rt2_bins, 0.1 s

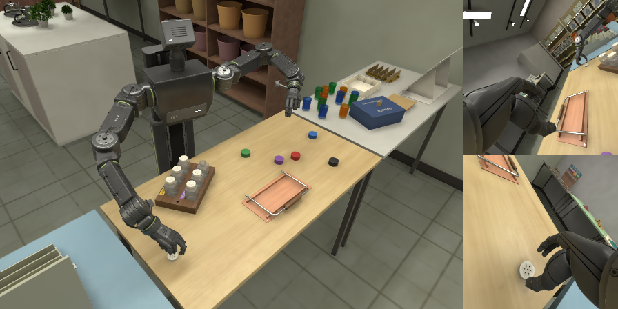R 664 -297 50, 0 0 -100, 67 74 0, 51, tips 13 8 104, 20 71 105, 5 71 105, -8 33 56, -18 33 50. L 401 358 252, 38 -32 -86, -66 55 -50, 49, tips 13 -8 105, 20 -70 105, 5 -70 105, -8 -34 55, -17 -32 50. Base. Camera 1330 -464 970, -68 40 -61, 49 87 2

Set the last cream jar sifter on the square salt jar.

0 128 128 122 128 128 128 93 128 128 128 128 128 128 128 128 128 128 128 128 128 128 128 128 128 128 128 128 128 101 128 128 128 128 128 128 128 128 128 128 128 128 128 128 128 128 128 128
